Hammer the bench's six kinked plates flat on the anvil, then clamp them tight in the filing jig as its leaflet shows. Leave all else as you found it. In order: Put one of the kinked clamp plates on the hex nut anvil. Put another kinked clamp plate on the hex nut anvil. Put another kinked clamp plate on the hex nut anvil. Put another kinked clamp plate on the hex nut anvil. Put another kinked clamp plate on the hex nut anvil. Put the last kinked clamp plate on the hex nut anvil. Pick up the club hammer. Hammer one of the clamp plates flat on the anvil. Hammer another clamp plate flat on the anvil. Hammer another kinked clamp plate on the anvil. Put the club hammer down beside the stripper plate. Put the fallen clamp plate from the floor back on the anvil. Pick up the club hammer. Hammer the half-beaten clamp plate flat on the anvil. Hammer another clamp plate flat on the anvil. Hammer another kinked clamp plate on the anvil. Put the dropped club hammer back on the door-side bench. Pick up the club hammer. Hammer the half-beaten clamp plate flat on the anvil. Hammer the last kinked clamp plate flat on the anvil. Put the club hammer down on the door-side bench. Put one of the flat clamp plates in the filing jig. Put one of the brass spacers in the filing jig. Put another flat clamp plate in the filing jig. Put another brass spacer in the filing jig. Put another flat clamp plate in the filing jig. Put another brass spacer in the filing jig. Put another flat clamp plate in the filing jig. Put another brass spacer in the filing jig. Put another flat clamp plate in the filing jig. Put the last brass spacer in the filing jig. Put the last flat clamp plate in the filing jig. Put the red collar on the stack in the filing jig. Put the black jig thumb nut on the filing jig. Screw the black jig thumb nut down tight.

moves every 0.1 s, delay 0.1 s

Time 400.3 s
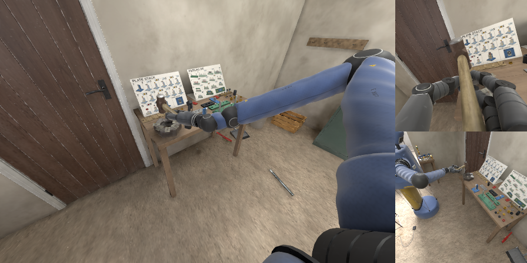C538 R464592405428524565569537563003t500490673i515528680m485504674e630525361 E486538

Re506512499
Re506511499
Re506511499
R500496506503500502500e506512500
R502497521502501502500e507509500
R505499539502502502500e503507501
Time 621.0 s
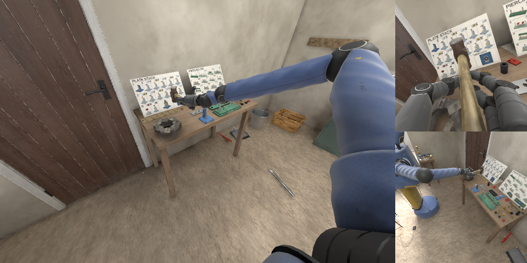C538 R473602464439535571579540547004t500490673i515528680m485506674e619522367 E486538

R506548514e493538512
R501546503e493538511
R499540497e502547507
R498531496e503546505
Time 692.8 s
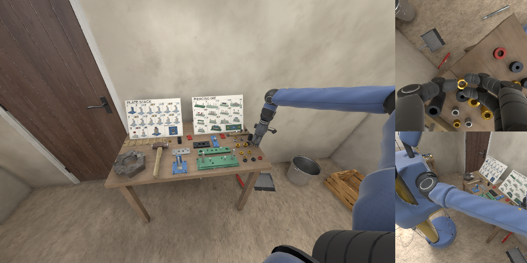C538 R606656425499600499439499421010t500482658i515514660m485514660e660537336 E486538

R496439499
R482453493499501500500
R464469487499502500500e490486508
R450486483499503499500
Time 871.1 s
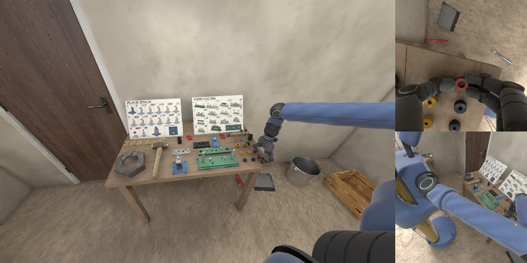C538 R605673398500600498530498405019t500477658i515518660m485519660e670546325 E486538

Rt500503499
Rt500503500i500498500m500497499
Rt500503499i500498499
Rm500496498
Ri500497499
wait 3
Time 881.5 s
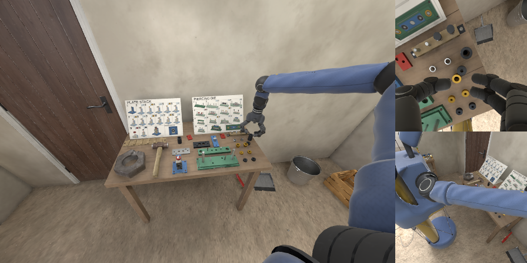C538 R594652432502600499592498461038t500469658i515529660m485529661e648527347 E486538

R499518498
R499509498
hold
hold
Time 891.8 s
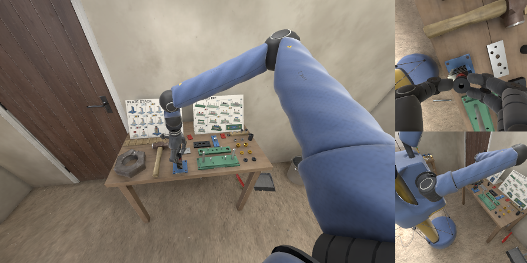C538 R472646379501600502526498597024t500474659i515521660m485521660e569513380 E486538

hold
hold
hold
R500498499500520500500
R500498499500540500500t500507497i500496498m500493496
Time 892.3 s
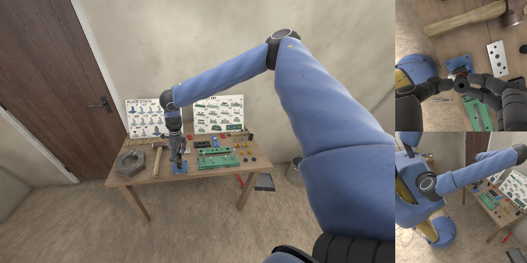C538 R473646379501600502528498596024t500474659i515521660m485521660e570514380 E486538

R499499499500550500500t500508497i500495498
R499499499500550500500i500494498m500492496e503512503
R499499499500551500500
R500499499500551500500t500508497
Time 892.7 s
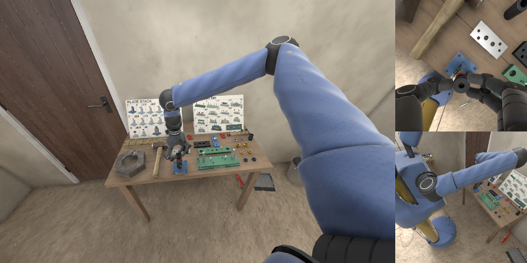C538 R473646380501600501589498546023t500475659i515520660m485520659e571519382 E486538

R500499498500551500500e505515503
R500499498500552500500
R499499499500552500500e504512502
R499499499500551500500
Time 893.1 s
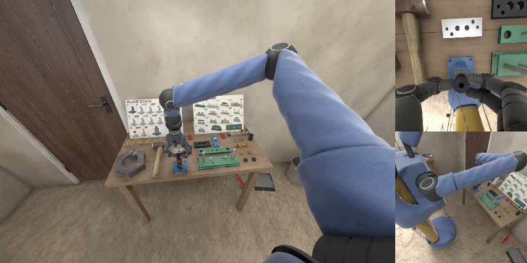C538 R473646379501600500598499482023t500475659i515520660m485520659e573525383 E486538

R500499498499550500500
R499498499499552500500e506514502
R499499499500551499500
R499499498500550499500e504512502
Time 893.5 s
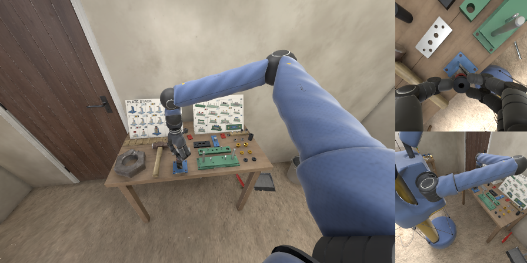C538 R472646379501600499553498415023t500475659i515520660m485520659e574529383 E486538

R499499498500549500500
R500498499500548500500e507511501
R500498499500549500500
R499498499500548500500e504504500
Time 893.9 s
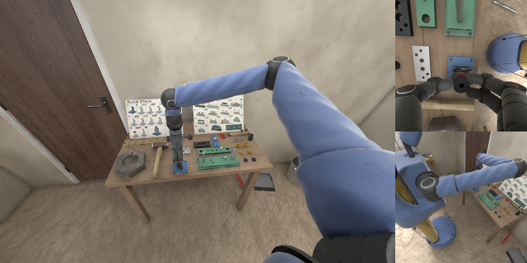C538 R473647379500600498494498400023t500475659i515520660m485520659e576534384 E486538

R499498499500548500500e501490498
R499498499500547500500e500491498
R499498499499549500500
R499498499499549500500
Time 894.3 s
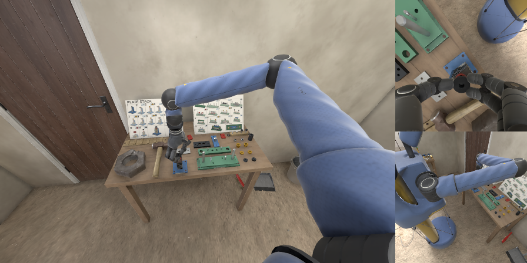C538 R473646380499600499425498434023t500475659i515520660m485520659e577532384 E486538

R499498499500549500500e503510501
R499498499500549500500e502501500
R499498499500548500500t500509496m500493498e501491499
R499498499500546500500e500493499
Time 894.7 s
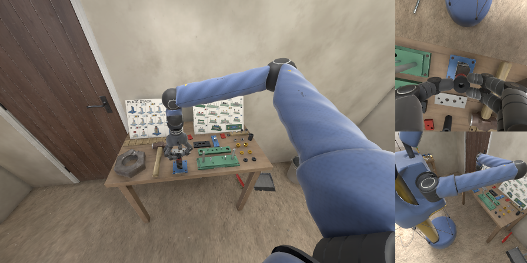C538 R473647379498600500401498490023t500475659i515520660m485520659e577533384 E486538

R499498499500546500500
R499499499500548500500e502508501
R499499499500549500500
R499498499500549500500
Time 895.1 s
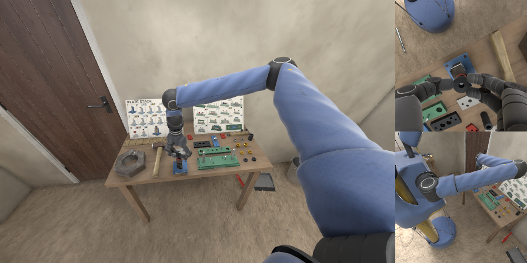C538 R472646379498600501417498555023t500475659i515520660m485520660e577534384 E486538

R499498499499540500500e502509501
R500499499500521500500
R500498500500506500500
hold
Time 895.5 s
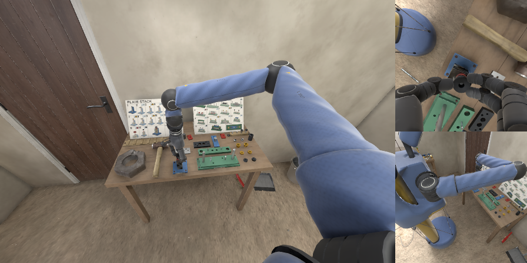C538 R472647379499600502449498586023t500475659i515520660m485520660e577536384 E486538

hold
R499498499
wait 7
R499499499t500507497i500496499m500495498
Rt500502499i500499499m500498499
Rt500499500i500501500m500501500
Rt500498500i500502500m500502500
Rt500497500i500503500m500503500
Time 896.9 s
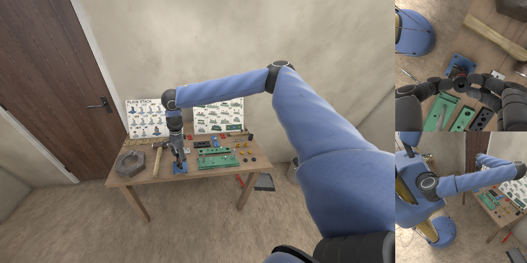C538 R472647379498600502449498586026t500473659i515522661m485522660e577536384 E486538

Rt500497500i500504500m500503500
Rm500503500
Rt500500499i500503500m500503500
R500498498500497500500m500502500
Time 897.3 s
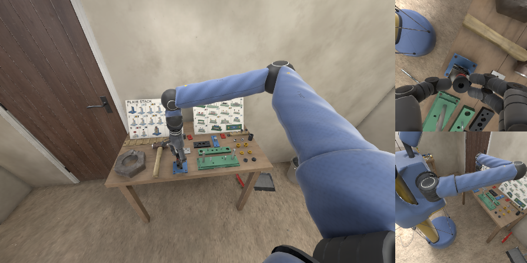C538 R472647379499600502449498586032t500470659i515525661m485525660e577536384 E486538

R500498499500481500500t500502500
R500499500500463500500i500500499
R500499500500454500500t500501500e501494499
R499499499501452500500
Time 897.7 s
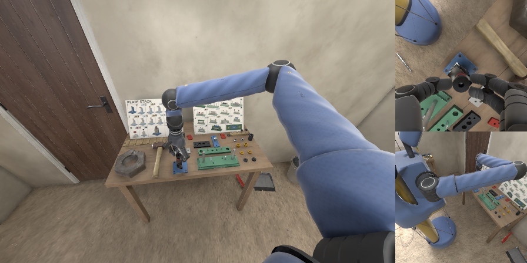C538 R473647380498600500418498557031t500472659i515526660m485526660e578535384 E486538

R499498498501451500500e500492499
R499499498500451500500
R499498499500452500500e499490498
R499499499500451500500
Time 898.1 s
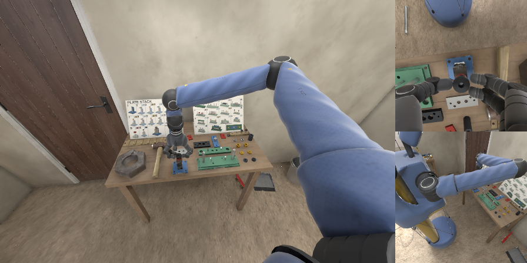C538 R472647379498600499401498490031t500472659i515526660m485526660e577531383 E486538

R499498499500450500500
R499498499500450500500e496490499
R499499499500450500500
R500499499500449500500
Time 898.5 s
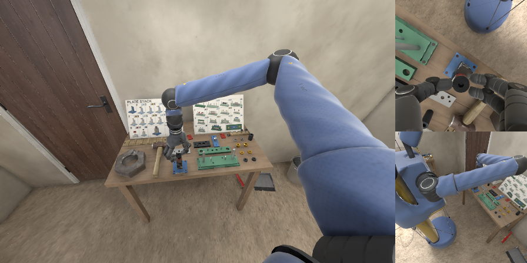C538 R472647379499600498432498426031t500472659i515526660m485526660e575526383 E486538

R499499499500449500500e496491499
R499498499501450500500
R499499499501450500500t500501500e493488498
R499499499500449500500
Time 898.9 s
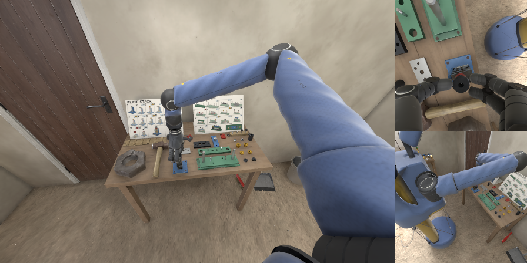C538 R473647379501600498500498400031t500472659i515526660m485526660e572521382 E486538

R499498499500450500500
R499498499500450500500e494488498
R500499499500450500500
R499498498500449500500e493486497
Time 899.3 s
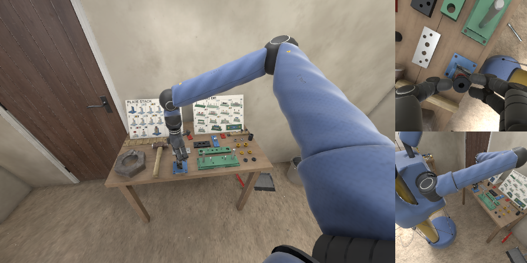C538 R473647379502600498573497432031t500473659i515526660m485526660e569516381 E486538

R500499498500449500500
R499498499500450500500
R500499499500450500500e495488497
R499499498500449501500
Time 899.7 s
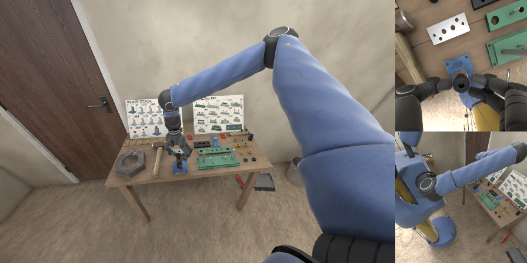C538 R473647380503600500600497498031t500473659i515526660m485526660e566510380 E486538

R499498498500450501500
R500499498501450500500e496488496
R500499499501450500500
R499498500500450500500
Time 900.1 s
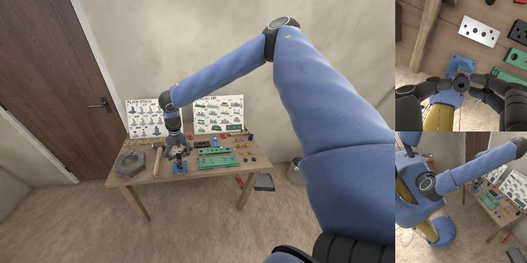C538 R473647379502600502581497559031t500473659i515526660m485526660e564505378 E486538

R500498499500450500500e497488496
R499499499500450500500
R499498499500452500500
R499499499500468500500
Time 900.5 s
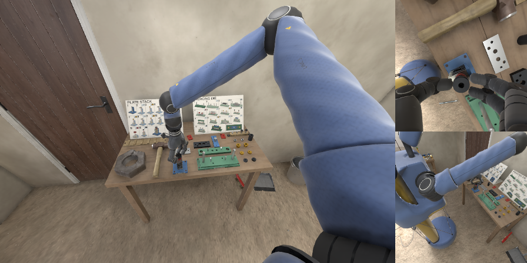C538 R472647380501600502516498599031t500472659i515526660m485526660e562500376 E486538

R500499499500487500500
R500499499
hold
Ri500497500m500496500
Ri500495500m500495500
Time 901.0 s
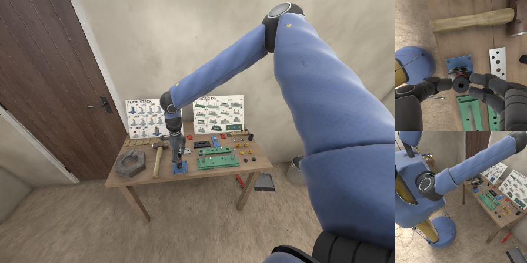C538 R473647380500600502511498599031t500472659i515526660m485526660e562499376 E486538

Rm500495500
Ri500495500m500495500
Ri500495500m500495500
Ri500501500m500499499
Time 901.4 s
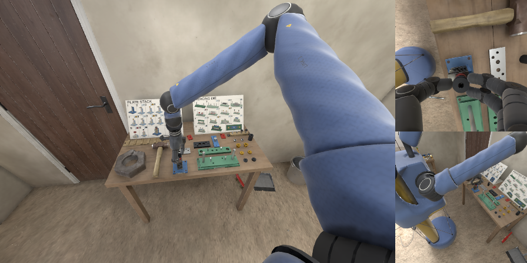C538 R473647380500600502511498599026t500472659i515521660m485521660e562499376 E486538

Rt500504498i500499499m500498498
Rt500507497i500497498m500496498
R499499498500502500500t500509496i500494497m500494497
R499498499500518500500e502504501
R499498499500537500500t500508497i500493497m500493497
R499498499500548500500i500493498
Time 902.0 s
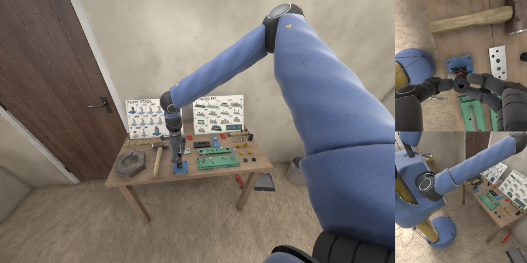C538 R473647379501600502528498596023t500474658i515520659m485520660e562500376 E486538

R500498499500551500500e506515506
R499499499500550500500
R499499499500551500500
R499499499500550500500e506515505
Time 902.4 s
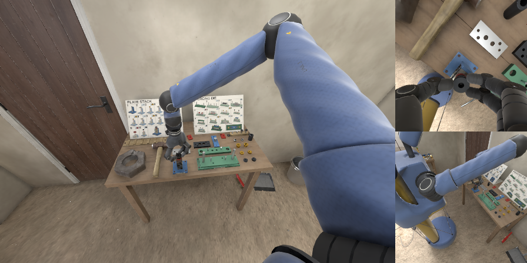C538 R473647379501600501585498553023t500475659i515520660m485520660e565507378 E486538

R499498499500550500500
R499499499499550499500
R499499499499550500500e507516504
R499499499500550500500
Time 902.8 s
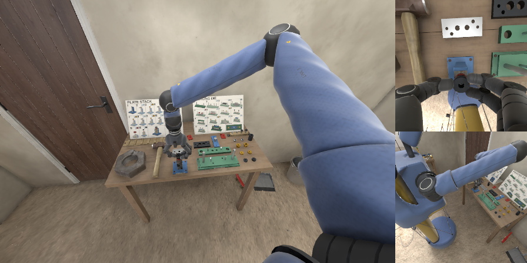C538 R473647380502600499599498484023t500475659i515520660m485520660e568512380 E486538

R499499499500551499500
R499499499500551499500e509515504
R499499499500550500500
R499499499500550500500e510515503
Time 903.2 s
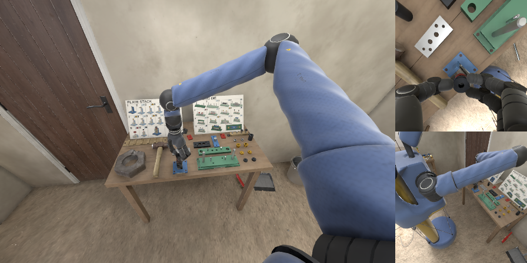C538 R473647380501600498555498417023t500475659i515520660m485520660e571518381 E486538

R499499499499550500500
R499499499499550500500e508513502
R500499499500550499500
R499498499500550499500
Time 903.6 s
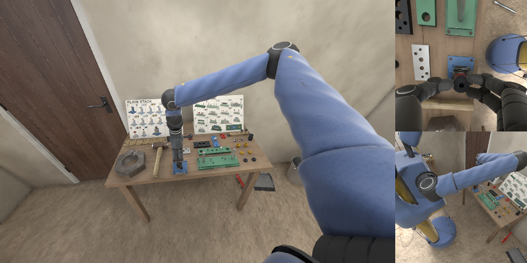C538 R472647379499600498486498401023t500475658i515520660m485520660e574523382 E486538

R499499499500550500500e509515502
R500499499500550500500
R500498499499550500500e506511501
R499499499499550500500
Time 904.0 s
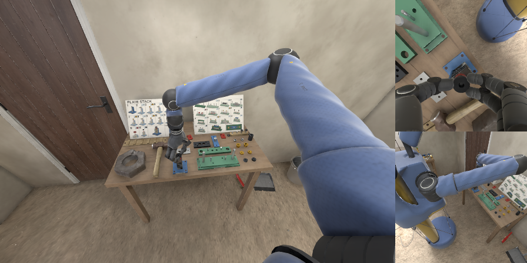C538 R472647379498600499430498429023t500475659i515520660m485520660e576528383 E486538

R499499499500550500500
R499499499500550500500e503511501
R499499499500550500500
R499499499500550499500
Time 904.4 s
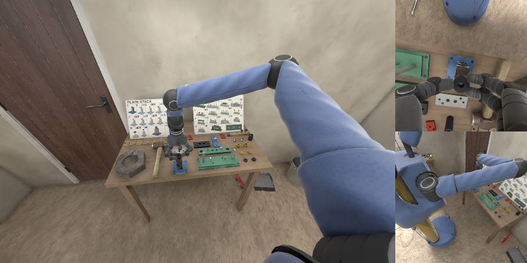C538 R472647380497600500400497493023t500475659i515520660m485520660e578532383 E486538

R499499499499550499500e501511502
R499499499499549500500
R500499499500547500500e502508501
R500499499500544500500e500500500
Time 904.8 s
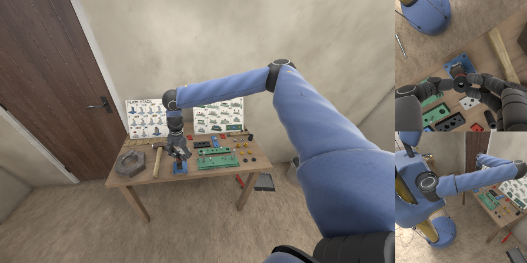C538 R472648380498600501421498561022t500475659i515520660m485520660e578537384 E486538

R499499499500529500500e498494499
R499499499500512500500
hold
hold
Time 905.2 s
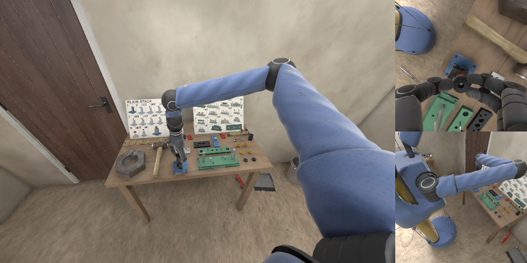C538 R472647380498600502446497584022t500475659i515520660m485520660e577534384 E486538

Rt500506497i500494497m500495498
Rt500502499i500498499m500498499
Rt500499500i500501500m500501500
Rt500498500i500502500m500502500
Rt500497500i500503500m500503500
Rt500497500i500503500m500504500
Ri500503500m500503500
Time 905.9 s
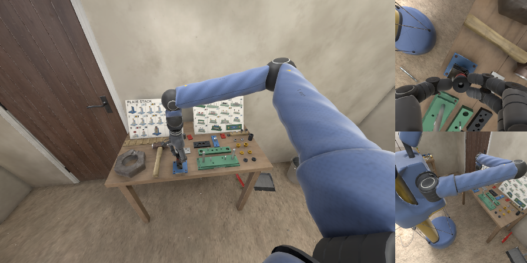C538 R472647380498600502446498584028t500471659i515522660m485522660e577534384 E486538

Rt500501500i500503500m500503500
R500498498500498500500
R500498498500482500500t500502500
R499498499500463500500i500501500
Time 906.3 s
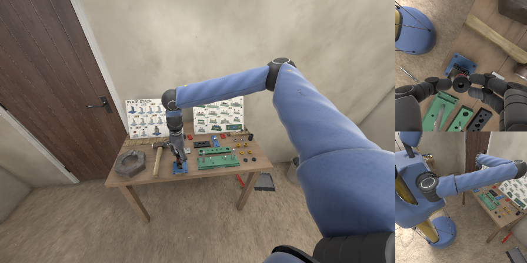C538 R473647379498600501438498578031t500472659i515525660m485526660e577534384 E486538

R499499499500452500500e501493499
R499499499500450500500
R499499499501450500500e500491499
R499499499500450500500
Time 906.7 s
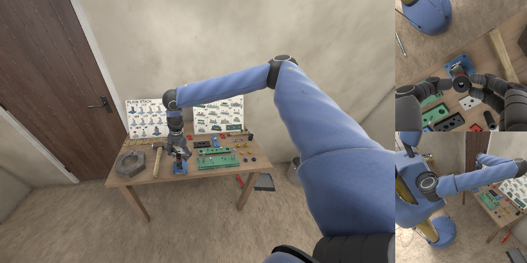C538 R472647379498600500404498528031t500472659i515526660m485526660e577531383 E486538

R499498499500449500500e497489498
R499498499500450500500
R500498499500450500500
R499498499500450500500e496491499
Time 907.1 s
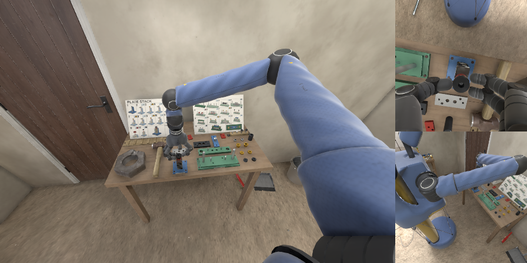C538 R473647379498600498410498457031t500472659i515526660m485526660e575526383 E486538

R499499499500450500500
R499499499500450500500e493487498
R499499499500450500500
R499498499501450500500
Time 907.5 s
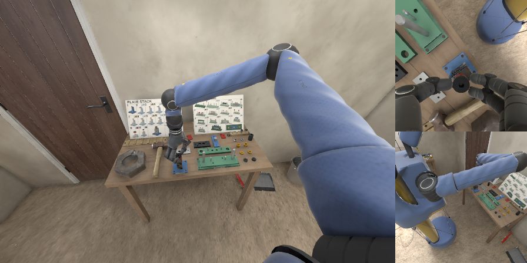C538 R472647379500600497461497408031t500472659i515526660m485526660e572520382 E486538

R499499499500450500500e493491499
R500499499500450500500
R499498499500450500500e491485497
R499499498500450500500
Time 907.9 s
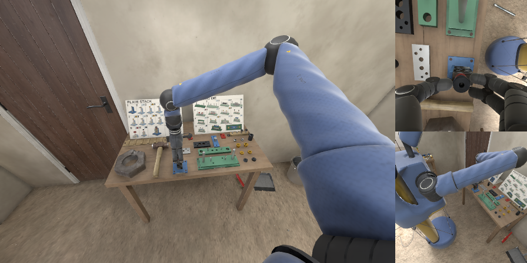C538 R473647380502600498533497405031t500472659i515526660m485526660e569515381 E486538

R499498498500450500500
R500499499500450500500e494488497
R499499499500450500500
R499499498500450500500
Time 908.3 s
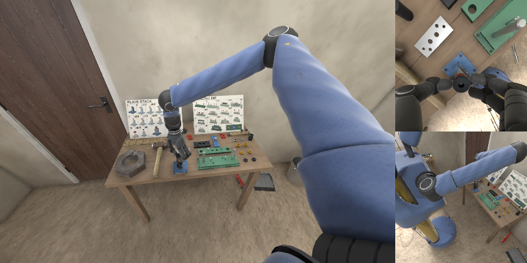C538 R473647380503600499587497451031t500472659i515526660m485526660e565509379 E486538

R499498498500450501500e495488496
R500499499500450501500
R500498499501449500500
R500499498500450500500e494487495
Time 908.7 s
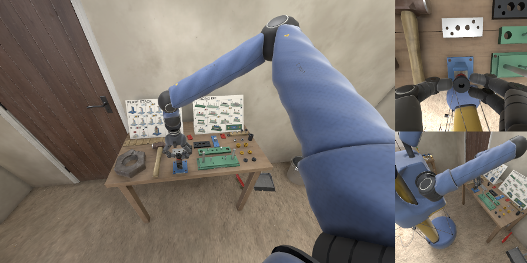C538 R473647380503600501598497521031t500472659i515526660m485526660e562504378 E486538

R499498499500450500500
R499498500500450500500
R500499499500450500500
R500499499500450500500e496488495
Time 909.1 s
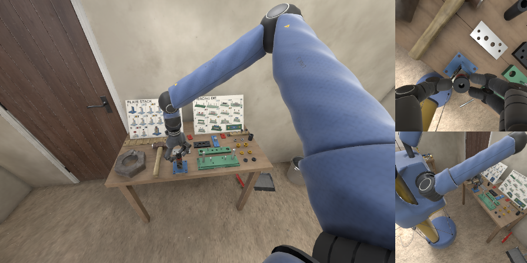C538 R473647380502600502559497581031t500472659i515526660m485526660e560498375 E486538

R500498498500454500500
R499498498500472500500t500501500
hold
hold
